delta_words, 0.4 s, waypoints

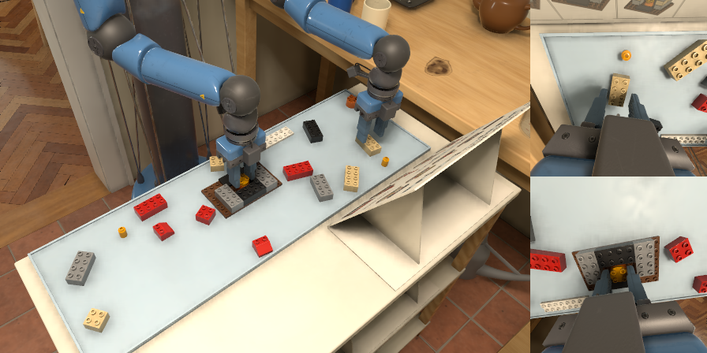R -32 755 687, 0 100 0, -78 0 -63, 31. L 276 751 833, 0 100 0, -89 0 -46, 41. Base. Camera 804, 2 74 67, 100 -3 0

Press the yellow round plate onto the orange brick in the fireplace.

R left 1 down 7 tipaway 0 close 6 L right 1 down 14 near 2 tipaway 0 B500500500
